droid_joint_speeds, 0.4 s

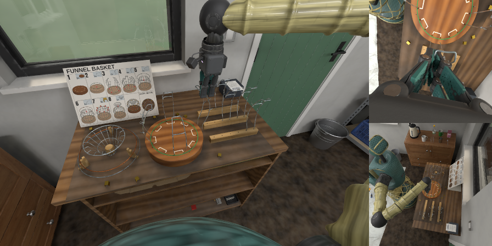R joints 132 48 65 118 -62 -85 -31, 603 -172 1137, 0 0 -100, 100 8 0, 1. Torso joints 607. Base. Head -9 44. Camera 131 -14 1459, 71 -11 -70, -16 -99 0

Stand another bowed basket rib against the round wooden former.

[-0.02, -0.11, -0.04, 0.02, -0.01, 0.10, 0.48, 1.00, -0.003, 0.000, 0.000, 0.000, 0.00, 0.00]
